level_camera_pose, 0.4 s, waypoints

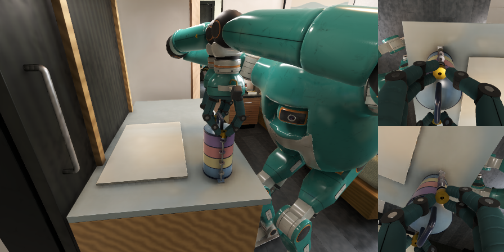R 81 212 551, -1 100 0, 84 0 54, 11, tips 0 -15 145, 12 15 146, -12 11 145. L 86 210 439, 0 100 0, -100 0 -6, 10, tips 0 15 145, 12 -11 145, -12 -14 146. Base. Camera 1077, -1 41 91, 100 2 0
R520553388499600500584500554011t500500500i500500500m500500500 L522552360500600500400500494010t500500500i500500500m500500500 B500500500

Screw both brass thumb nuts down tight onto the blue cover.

R520553388499600500600501493000t500510496i500492497m500495499 L521552360500600500417500555000t500487494i500507497m500512496
